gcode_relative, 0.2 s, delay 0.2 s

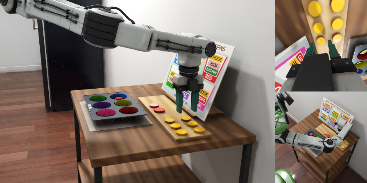R 887 -41 59, 0 0 -100, -96 -28 0, 46. Base. Camera 699 -1043 442, 1 95 -31, 100 -1 0

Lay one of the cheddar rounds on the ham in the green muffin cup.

G91 G1 X-0.6 Y0.4 Z-8.1
